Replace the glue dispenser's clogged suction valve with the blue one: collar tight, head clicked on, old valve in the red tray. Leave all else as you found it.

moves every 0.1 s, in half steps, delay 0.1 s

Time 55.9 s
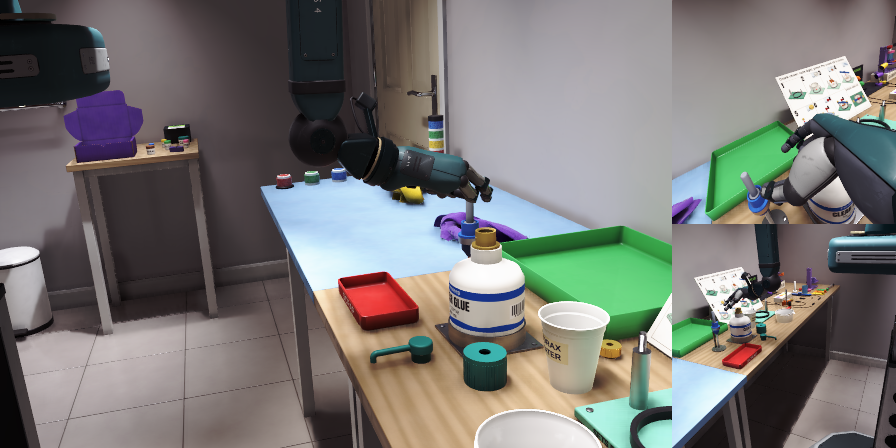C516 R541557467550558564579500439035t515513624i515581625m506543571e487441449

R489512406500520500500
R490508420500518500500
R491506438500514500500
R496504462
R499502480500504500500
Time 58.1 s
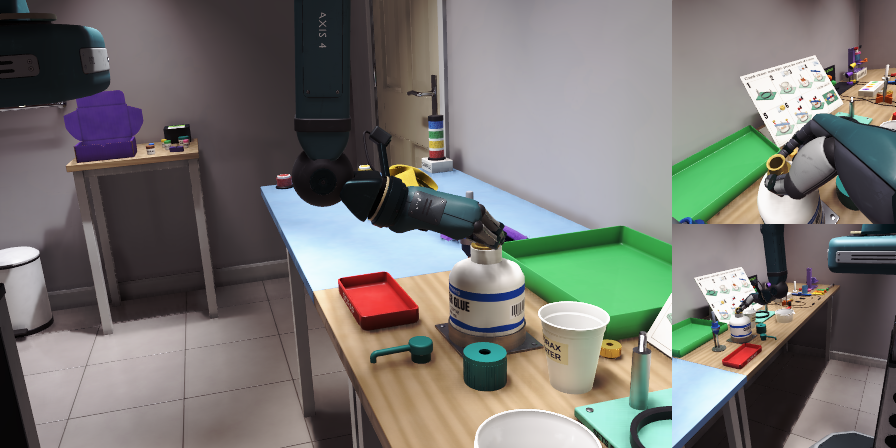C516 R545567449558557557570500429015t515524624i515565626m506543574e490451438

Rt500502500i500495499
Rt500508498i501490497m500500498
Rt501513496i503484494m500500497
Rt501515496i503482494m500500497
Rt501516495i503482494m500500497
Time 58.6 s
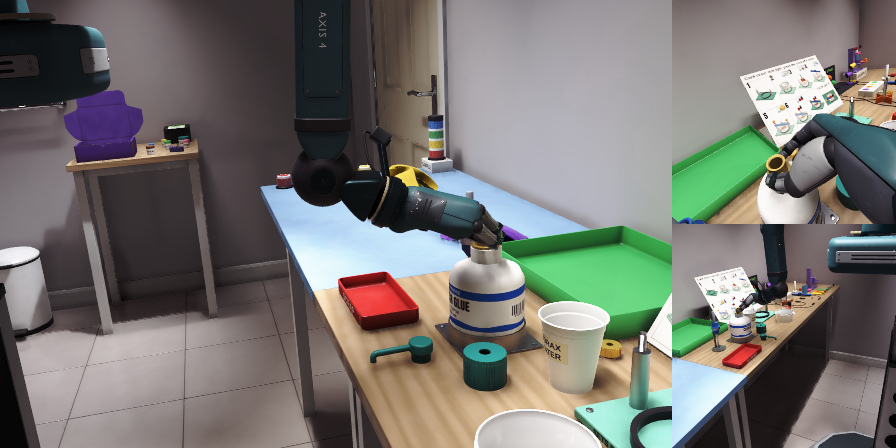C516 R545567449558557557570500429012t515526624i515563626m506543572e490451438

Ri502483495m500500497
Rm500500497
Rt502516496m500500497
R500496500
R500480500i503482494m500500497
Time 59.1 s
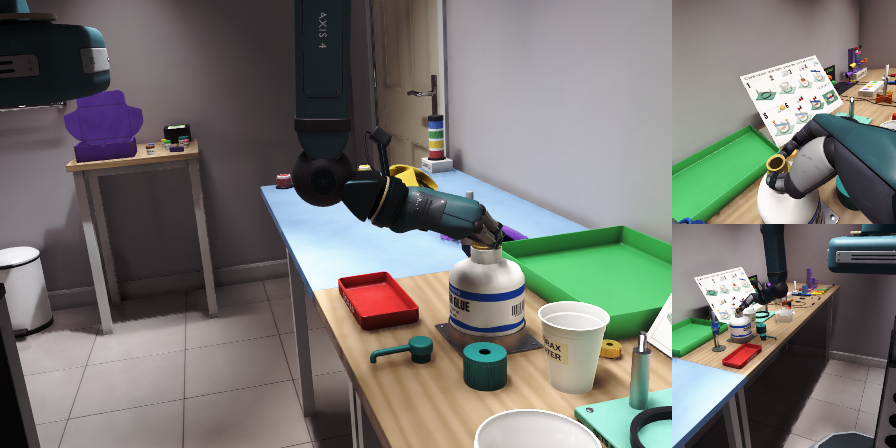C516 R545567449558557557570500429012t515527624i515563626m507544568e490451438

R500458500
R500438500m500500497
R498426501
R501410502
R501398502i503483494m500501498
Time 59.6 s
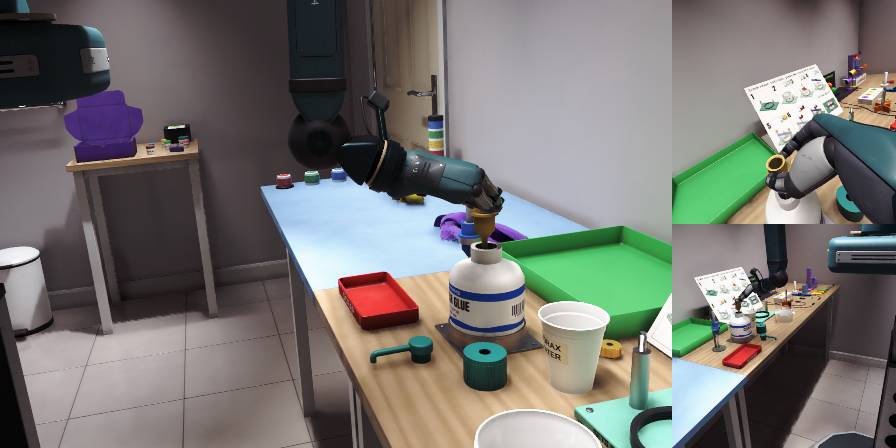C516 R545554449558557557570500429012t515526624i515562626m507544564e488440438

R494396508496496501500
R486408516491492505500
R473442530484484509500
R464476541478478512500
R459496546475474513500
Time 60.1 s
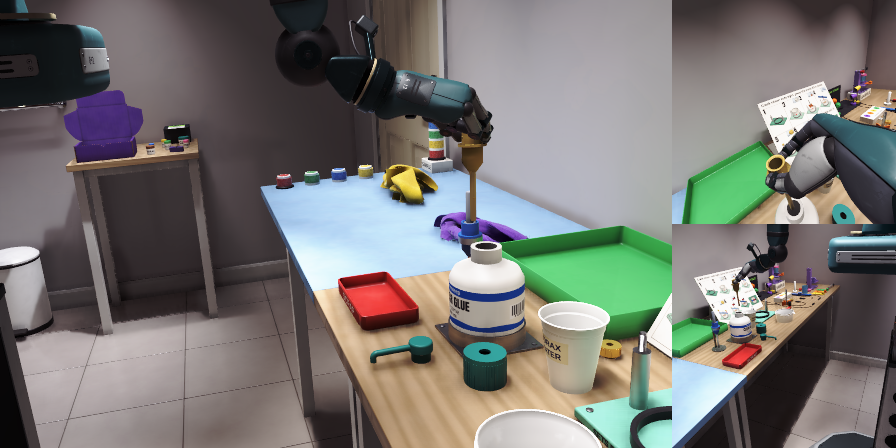C516 R540533453552564556575497434012t515526624i516562626m507545562e476417439

R459502547475474513500
R459502546475472513500
R459504546476472513500
R459504548476472513500
R461506546476470511500
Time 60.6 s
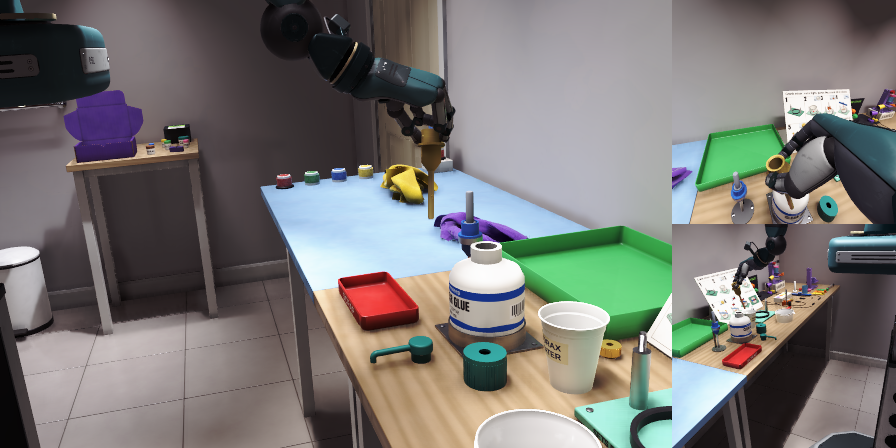C516 R529534464531581550589494455012t515526624i516562626m507545562e470409445

R461512546478470510500
R461522546478470510500
R459538546478468510500
R459554546480468510500
R462574544481472507500
